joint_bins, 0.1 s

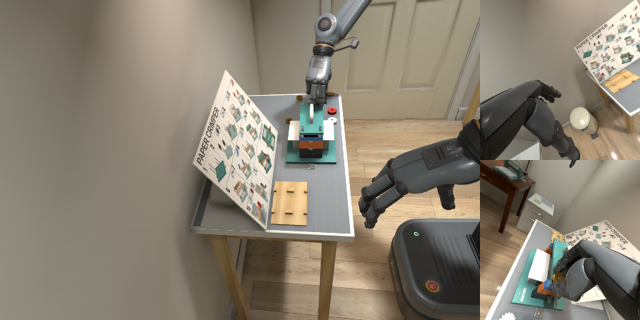R joints 82 70 -117 91 -10 28 83, 565 -171 942, 3 10 -99, 35 93 10, 17, tips 16 30 123, 25 62 125, 6 64 125, -13 41 58. L joints -26 88 38 105 -91 67 -172, 478 426 1159, 0 0 -100, -100 -1 0, 96, tips 17 13 122, 29 -106 123, 6 -107 125, -18 -107 121. Torso joints 727. Base. Camera 643 778 1609, 17 -70 -69, -99 -10 -14

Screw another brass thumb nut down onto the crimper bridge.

135 132 119 147 133 90 151 5 128 128 128 128 128 128 128 128 128 128 128 128 128 128 128 128 128 128 128 255 128 128 128 128 128 128 128 128 128 128 128 128 128 128 128 128
